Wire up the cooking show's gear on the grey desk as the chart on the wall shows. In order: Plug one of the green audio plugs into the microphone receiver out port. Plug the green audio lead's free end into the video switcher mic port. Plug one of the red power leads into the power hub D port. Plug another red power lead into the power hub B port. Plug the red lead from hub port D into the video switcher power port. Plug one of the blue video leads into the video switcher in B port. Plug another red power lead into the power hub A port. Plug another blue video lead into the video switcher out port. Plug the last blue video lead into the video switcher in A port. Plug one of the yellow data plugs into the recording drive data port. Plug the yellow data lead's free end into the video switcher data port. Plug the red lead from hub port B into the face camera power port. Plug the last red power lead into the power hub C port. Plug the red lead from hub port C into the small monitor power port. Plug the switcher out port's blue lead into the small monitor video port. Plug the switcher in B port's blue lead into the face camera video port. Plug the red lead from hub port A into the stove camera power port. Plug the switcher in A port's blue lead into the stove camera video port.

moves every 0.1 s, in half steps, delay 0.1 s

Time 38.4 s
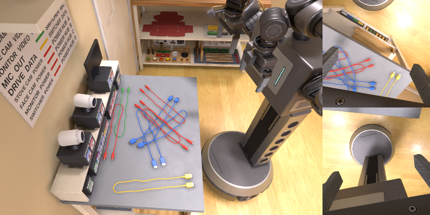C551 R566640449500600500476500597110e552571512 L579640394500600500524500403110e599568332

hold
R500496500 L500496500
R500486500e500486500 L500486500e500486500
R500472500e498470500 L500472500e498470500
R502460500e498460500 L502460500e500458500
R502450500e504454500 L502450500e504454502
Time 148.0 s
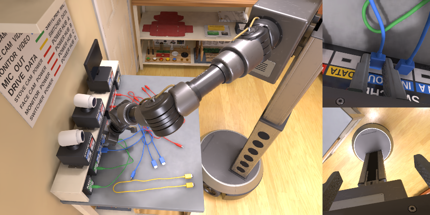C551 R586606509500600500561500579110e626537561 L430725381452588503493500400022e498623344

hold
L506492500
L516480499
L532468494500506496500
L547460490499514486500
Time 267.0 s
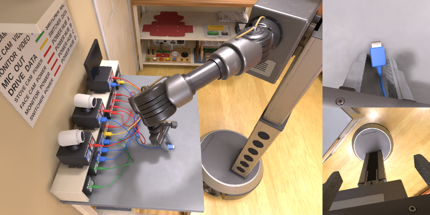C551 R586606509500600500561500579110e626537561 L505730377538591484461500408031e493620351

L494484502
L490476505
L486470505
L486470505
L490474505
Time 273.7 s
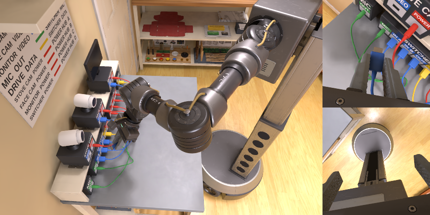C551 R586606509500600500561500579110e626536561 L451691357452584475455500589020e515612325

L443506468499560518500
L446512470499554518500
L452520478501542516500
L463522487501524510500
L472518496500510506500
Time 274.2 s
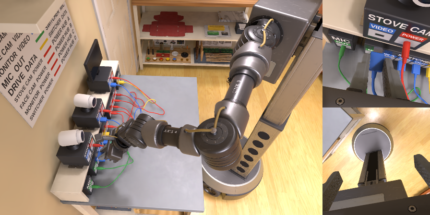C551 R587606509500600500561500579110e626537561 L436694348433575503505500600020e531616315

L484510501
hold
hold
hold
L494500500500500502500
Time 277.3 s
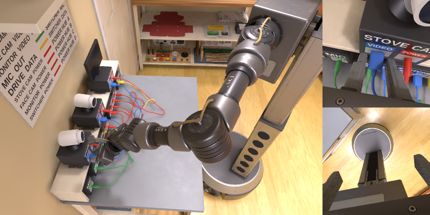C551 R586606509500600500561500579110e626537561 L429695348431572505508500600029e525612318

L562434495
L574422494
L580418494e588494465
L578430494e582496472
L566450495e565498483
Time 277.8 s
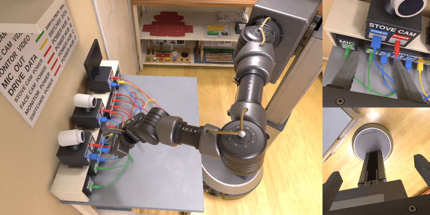C551 R586606509500600500561500579110e626537561 L444679347431572505508500600050e545611309

L538486499e535500491
L514514501502500500500e516502495
L500518500
hold
L500500502
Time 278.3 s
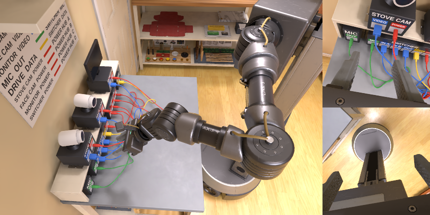C551 R586606509500600500561500579110e626537561 L456673346431572506508500600050e555611307

hold
hold
hold
hold
hold
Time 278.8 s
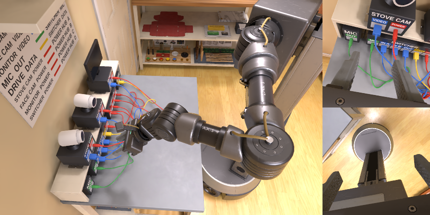C551 R587606509500600500561500579110e626537561 L456673346431572506508500600050e555611307

hold
hold
hold
hold
hold
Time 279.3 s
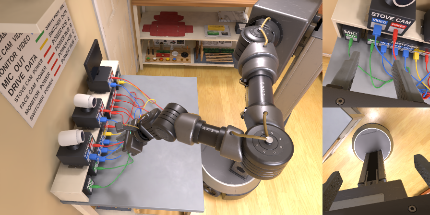C551 R587606509500600500561500579110e626537561 L456673346431572506508500600050e555611307

hold
hold
hold
hold
hold
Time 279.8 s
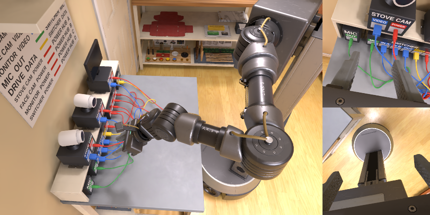C551 R586606509500600500561500579110e626537561 L456673346431572506508500600050e555611307

L500500500
done
